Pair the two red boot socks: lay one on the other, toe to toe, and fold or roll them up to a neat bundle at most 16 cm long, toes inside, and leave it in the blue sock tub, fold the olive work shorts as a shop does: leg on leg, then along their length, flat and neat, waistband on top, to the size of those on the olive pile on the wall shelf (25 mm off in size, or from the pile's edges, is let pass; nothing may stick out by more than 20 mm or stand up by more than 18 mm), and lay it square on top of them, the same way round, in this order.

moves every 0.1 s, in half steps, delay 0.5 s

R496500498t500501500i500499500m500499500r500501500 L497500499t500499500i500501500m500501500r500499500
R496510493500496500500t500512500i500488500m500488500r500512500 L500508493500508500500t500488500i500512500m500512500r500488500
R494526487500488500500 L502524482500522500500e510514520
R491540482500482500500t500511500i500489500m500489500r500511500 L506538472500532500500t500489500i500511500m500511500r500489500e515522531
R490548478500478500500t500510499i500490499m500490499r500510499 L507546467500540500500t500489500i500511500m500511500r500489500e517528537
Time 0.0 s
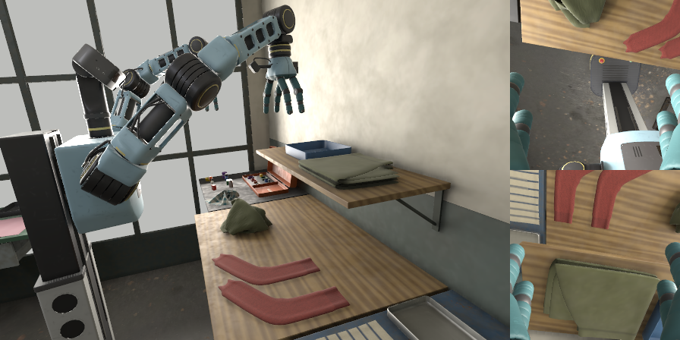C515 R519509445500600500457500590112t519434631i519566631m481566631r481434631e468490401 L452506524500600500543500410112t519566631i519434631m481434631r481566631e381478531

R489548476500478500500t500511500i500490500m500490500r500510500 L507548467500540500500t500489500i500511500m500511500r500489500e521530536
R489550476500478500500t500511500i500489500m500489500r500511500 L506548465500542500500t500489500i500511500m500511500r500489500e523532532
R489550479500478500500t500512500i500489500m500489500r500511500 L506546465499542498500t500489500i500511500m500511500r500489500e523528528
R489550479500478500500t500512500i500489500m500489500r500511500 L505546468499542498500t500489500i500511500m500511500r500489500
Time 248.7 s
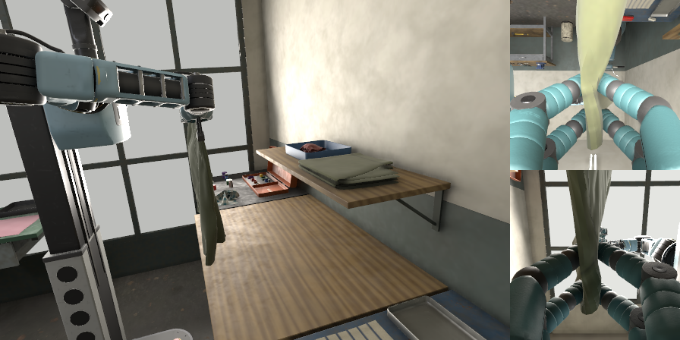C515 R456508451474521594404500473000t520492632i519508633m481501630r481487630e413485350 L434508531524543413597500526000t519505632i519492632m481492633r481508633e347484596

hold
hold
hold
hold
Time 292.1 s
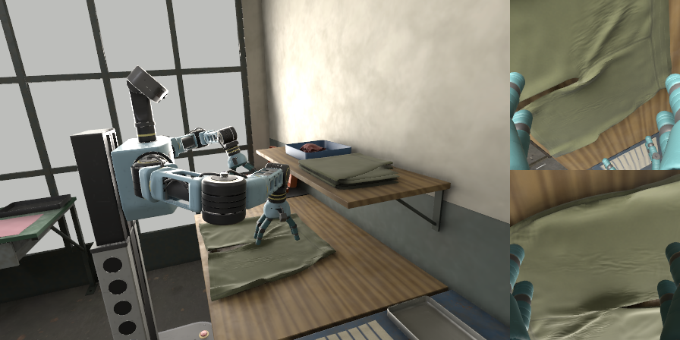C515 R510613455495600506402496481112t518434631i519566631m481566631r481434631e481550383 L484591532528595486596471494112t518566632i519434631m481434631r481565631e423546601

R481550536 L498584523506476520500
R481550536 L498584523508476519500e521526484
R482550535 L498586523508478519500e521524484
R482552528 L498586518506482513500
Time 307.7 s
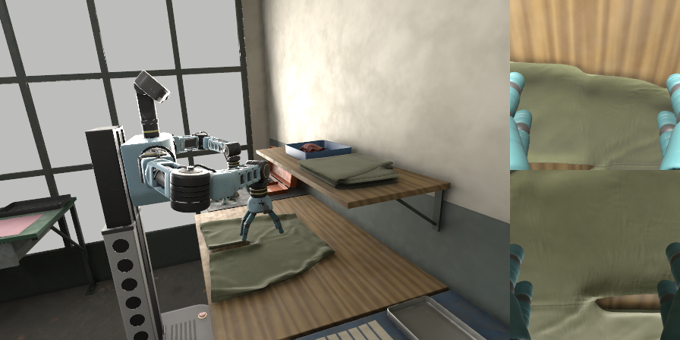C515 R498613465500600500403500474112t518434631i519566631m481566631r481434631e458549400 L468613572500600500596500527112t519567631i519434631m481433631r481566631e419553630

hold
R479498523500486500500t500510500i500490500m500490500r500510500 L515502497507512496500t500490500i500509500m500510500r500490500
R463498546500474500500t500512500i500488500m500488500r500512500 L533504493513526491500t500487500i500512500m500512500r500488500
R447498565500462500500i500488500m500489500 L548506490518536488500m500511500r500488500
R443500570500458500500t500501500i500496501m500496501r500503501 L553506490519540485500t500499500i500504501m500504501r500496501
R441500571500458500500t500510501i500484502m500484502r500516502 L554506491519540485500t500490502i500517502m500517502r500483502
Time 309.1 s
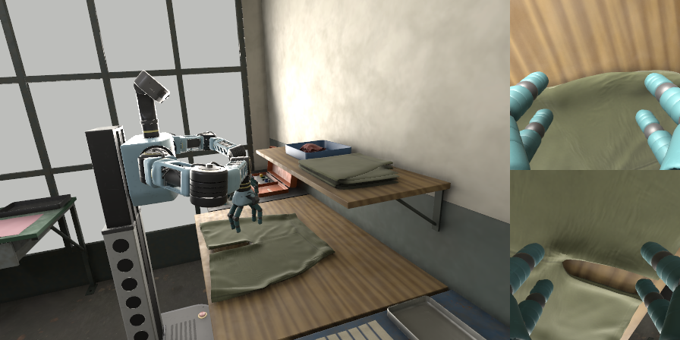C515 R483613484500600499420500440075t518453633i519544633m481543633r481455633e468550409 L483615569515598516599487489075t519547632i519456633m481456633r481544633e430553623

R441500571500458500500 L551506491519540485500
R441498571500458500500 L551508491519540485500
R442500573503458501500 L551508491519540485500
R446504575503460501500 L552508492521540484500
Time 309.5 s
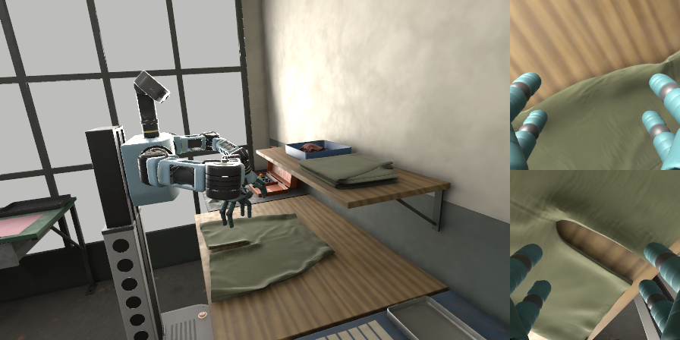C515 R473613496500600500437500423086t518448631i519550632m481550632r481450632e476550419 L493616568527594522592482466089t519553631i519448631m481448631r481552631e435553618

R450508580503462501500 L551506491521540484500
R453512583500462500500 L551506491521540484500
R456514583500464500500 L551506491519540485500
R456514583500464500500 L552508492519540485500
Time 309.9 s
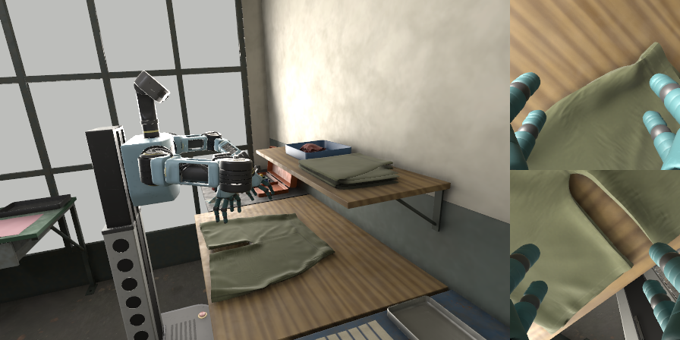C515 R464613508501600499457499410089t518447631i519552631m481552631r481448631e482551433 L502617566539588525580481444089t519553631i519447631m481447631r481553631e438552615

R458514582503464501500 L552508492519540485500e510498486
R458514582503464501500 L552508492519540485500e510496486
R458514582503464501500 L551506491519540485500
R456514583503464501500 L552506492519540485500
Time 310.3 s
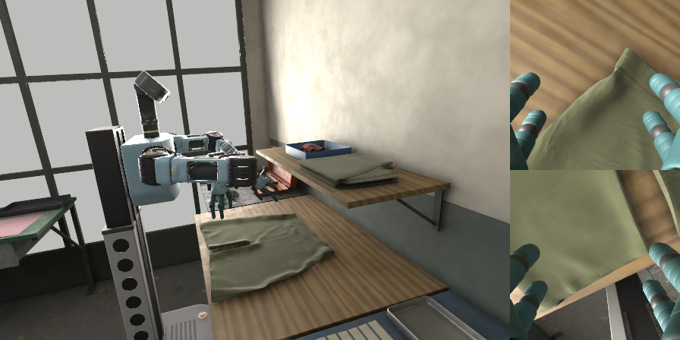C515 R456614521500600499478499402089t518447631i519552631m481552631r481448631e486553449 L511619565552582525564483425089t519553631i519447631m481447631r481553631e441552612

R456514583503464501500 L552506492520540487500
R458514582502466499500 L552508492519540485500
R460514578502468499500 L549508492519538485500
R471510555502476499500 L533506493514528489500
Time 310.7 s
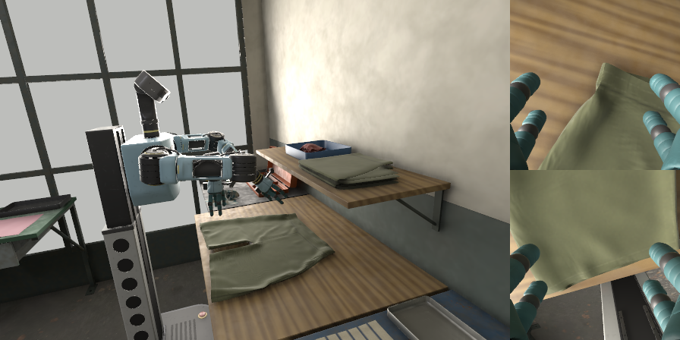C515 R449617534500600499499499400089t518447631i519553631m481553631r481448631e485555466 L520620564563575521544488411089t519553631i519447631m481447631r481553631e442552610

hold
R495500508 L505498497
L501498497
hold
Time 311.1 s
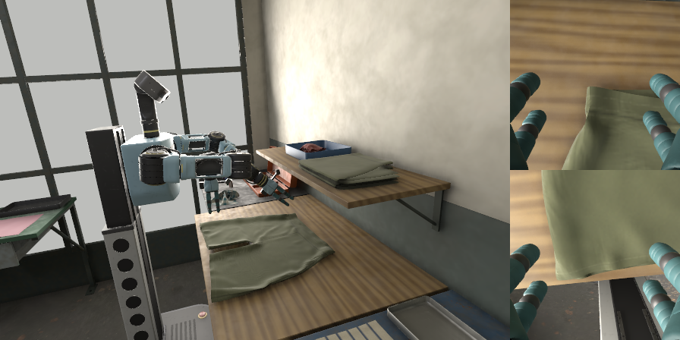C515 R442619548500600499519499402089t518447631i519553631m481553631r481448631e481556481 L530621563572568514522496403090t519553631i519447631m481447631r481553631e444552608

hold
R497510502t500512500i500488500m500489500r500511500 L500506500t500489500i500511500m500512500r500488500
R493520504 L503514501500498500500
R493528507t500512500i500488500m500489500r500511500 L504520502t500489500i500511500m500511500r500488500
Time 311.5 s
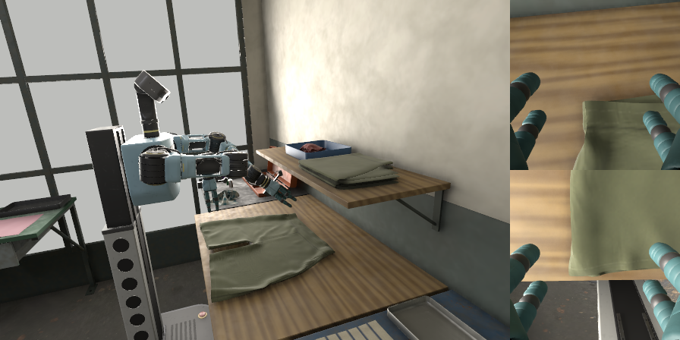C515 R439620554500600500527500404089t518447631i519553631m481553631r481448631e478557488 L533622562576564510513500401090t519553631i519447631m481447631r481553631e444553607

R493528507t500511500i500489500m500490500r500511500 L505522504500496500500t500489500i500511500m500511500r500488500
R493530507t500505500i500495500m500491500r500509500 L504522502t500494500i500506500m500505500r500495500
R491530508t500505500i500495500m500496500r500504500 L506522501500496500500t500494499i500509499m500510499r500490499
R491530508i500496500m500496500r500504500 L506520501t500496500i500504500m500504500r500496500
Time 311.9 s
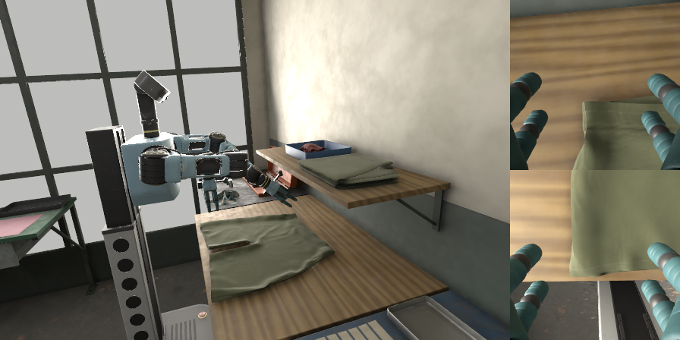C515 R439621554500600500527500404080t518452631i519548631m481549632r481451631e478557488 L533622562576564510513500401081t519548631i519451631m481451631r481549631e444553607

R493528507t500506499i500492499m500493499r500507499 L506522501t500499500i500501500m500501500r500499500
R493530507t500501500i500498500m500498500r500502500 L504522502500496500500t500490499i500514498m500514498r500486498
R491528508 L504522502t500499500i500501500m500501500r500499500
R491530508m500501500 L504520502500496500500t500493499i500511499m500511499r500489499
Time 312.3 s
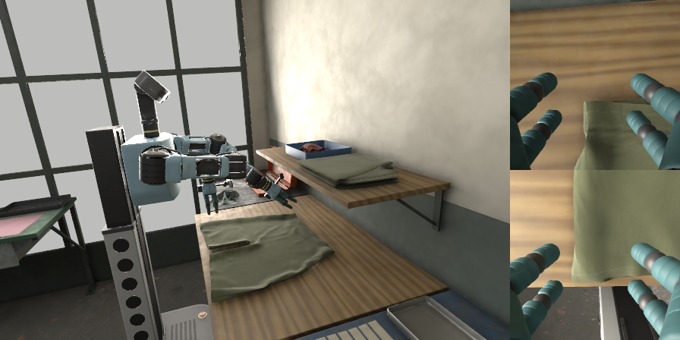C515 R438626555500600500527500404058t518464631i519537631m481537632r481463631e476559490 L534626563576564511515500401059t519537631i519462631m481462631r481537631e445555605

R491530508r500499500 L504520502t500504501i500496501m500495501r500505501
R493530507 L504520502500498500500t500503500
R492530505501500502500 L502522499
R495530503 L499524498i500497500m500497500
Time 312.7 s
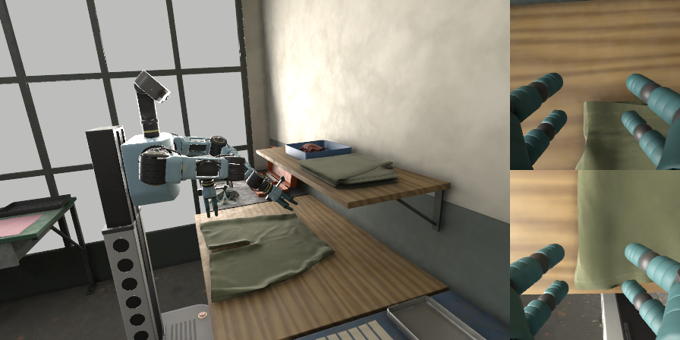C515 R437631557500600500527500404049t518467631i519533631m481533631r481467631e475562492 L536630563575564513517500401045t519531631i519469631m481470631r481530631e445558604

R497530499 L498524497
R499532498 L499524498
R499530498 L499522498
R499520498 L497516499
